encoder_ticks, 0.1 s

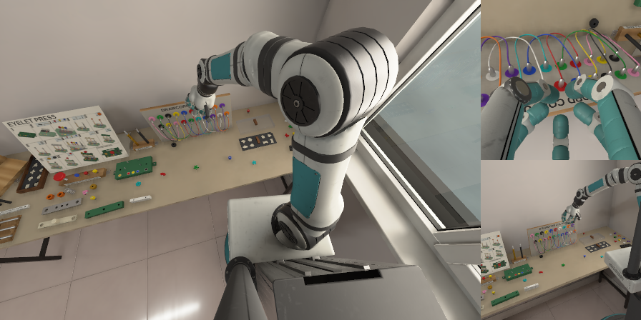R joints -28 14 107 19 32 -34, 575 325 313, 32 37 -87, 58 65 49, 26, tips 0 -17 144, 21 -7 146, 13 18 147, -14 19 147, -21 -7 146. Torso joints 709. Base. Camera 7 183 837, 48 -4 -88, -8 -100 0
1728,2207,3266,2261,2416,1664,26,0,-17,144,21,-7,146,13,18,147,-14,19,147,-21,-7,146,709,0,0,2048

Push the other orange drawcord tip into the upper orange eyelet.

1718,2163,3302,2248,2424,1684,48,0,-33,146,33,-10,147,20,27,147,-20,27,147,-32,-11,146,709,0,0,2048
